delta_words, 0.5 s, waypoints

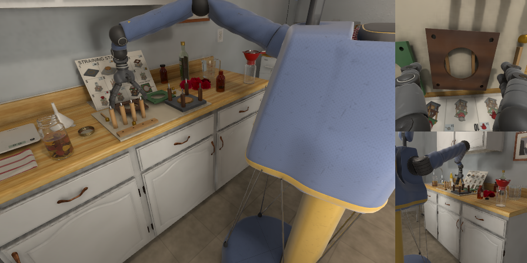R -402 453 1104, 0 100 -2, -82 -1 -57, 152, tips 0 -100 173, 15 98 174, -15 97 174. Base. Camera 1426, -1 52 86, 100 2 0

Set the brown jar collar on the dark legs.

R down 28 near 2 ccw 1t500501500i500500500m500499500 B500500500
